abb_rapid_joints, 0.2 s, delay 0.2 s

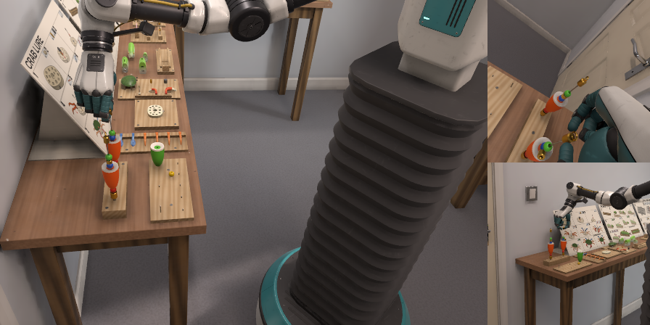R joints 54 33 43 54 -90 -70, 569 -455 183, 0 0 -100, 64 76 0, 7, tips 17 31 107, 18 62 108, 7 44 74, -10 40 66, -21 39 60. Torso joints 449. Base. Camera 949 247 691, -61 -49 -62, -69 72 10
MoveAbsJ [54.1,32.9,43.5,54.2,-89.5,-70.1], vmax, fine, tool0;
g_MoveTo 6.7;
Set_thumb [17.2,31.3,106.7];
Set_index [17.7,62.4,108.3];
Set_middle [6.7,43.6,74.2];
Set_ring [-10.1,40.3,66.1];
Set_little [-21.1,39.1,59.6];
Set_torso [449.2];
Set_base [0.0,0.0,0.0];

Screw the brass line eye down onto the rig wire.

g_MoveTo 0.3;
Set_thumb [17.7,35.3,106.7];
Set_index [19.1,53.4,108.4];
Set_middle [6.6,43.8,73.5];
Set_ring [-10.3,40.6,65.4];
Set_little [-20.9,38.9,59.6];
Set_base [0.2,0.1,0.0];
